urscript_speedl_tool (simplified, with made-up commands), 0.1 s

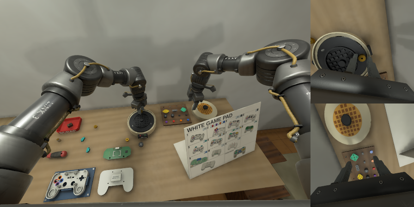R 222 566 484, 0 100 0, 12 0 -99, 64. L -107 622 478, 0 100 0, 43 0 90, 28. Base. Camera 700, -1 76 65, 100 2 0

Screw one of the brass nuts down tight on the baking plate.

right: speedl(in_tool([0.000, 0.000, 0.000, 0.00, 0.00, 0.00]), a=5)
right: rq_move(106)
left: speedl(in_tool([0.001, 0.008, 0.000, 0.03, 0.03, -2.07]), a=5)
left: rq_move(190)
set_base([0.000, 0.000, 0.00])
